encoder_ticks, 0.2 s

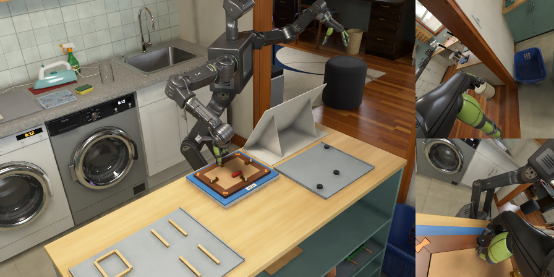R joints 76 114 -102 95 118 -93 -143, 111 -545 62, 0 0 -100, -45 89 0, 13, tips 15 27 124, 15 67 126, 7 44 70, -10 42 60, -22 40 55. L joints 75 56 -36 101 66 -102 29, 508 338 331, 0 0 -100, -100 0 0, 96, tips 15 12 123, 21 -106 124, 4 -106 125, -13 -107 122, -28 -104 102. Torso joints 462. Base. Camera 629 -1969 1061, -32 80 -50, 94 34 -6
2911,3346,882,3123,3390,988,421,13,15,27,124,15,67,126,7,44,70,-10,42,60,-22,40,55,2903,2688,1643,3192,2794,892,2375,96,15,12,123,21,-106,124,4,-106,125,-13,-107,122,-28,-104,102,462,0,0,2048

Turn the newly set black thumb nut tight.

2911,3348,881,3124,3391,989,423,7,15,31,125,15,62,126,6,44,74,-10,41,66,-21,39,59,2903,2688,1643,3192,2794,893,2375,96,15,12,123,21,-106,124,4,-106,125,-13,-107,122,-28,-104,102,462,0,0,2048
